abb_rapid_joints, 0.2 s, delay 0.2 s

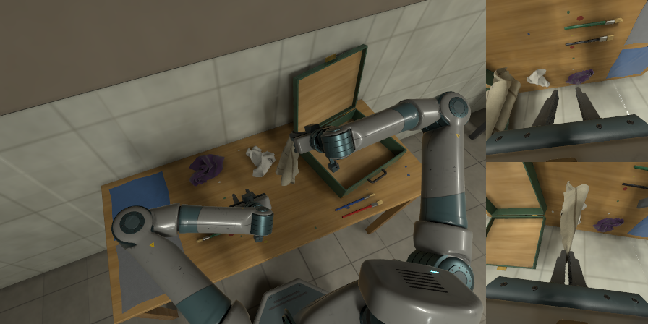R joints 114 34 -87 126 71 -93 91, 610 -119 448, 71 0 -71, 1 100 0, 8. L joints 100 32 -102 143 48 -96 112, 551 116 269, 71 -1 -71, 1 100 0, 44. Torso joints 742. Base. Camera 139 231 1168, 52 -16 -84, -36 -93 -4
T_ROB_R: MoveAbsJ [114.1,34.4,-86.9,126.5,70.8,-93.3,91.2], vmax, fine, tool0;
T_ROB_R: g_MoveTo 7.7;
T_ROB_L: MoveAbsJ [100.0,32.1,-102.1,142.9,47.5,-95.8,111.8], vmax, fine, tool0;
T_ROB_L: g_MoveTo 43.8;
Set_torso [742.5];
Set_base [0.0,0.0,0.0];

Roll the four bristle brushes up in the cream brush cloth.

T_ROB_R: MoveAbsJ [114.2,34.4,-86.9,126.5,70.8,-93.3,91.3], vmax, fine, tool0;
T_ROB_R: g_MoveTo 6.1;
T_ROB_L: MoveAbsJ [100.0,32.0,-102.0,143.0,47.5,-95.8,111.8], vmax, fine, tool0;
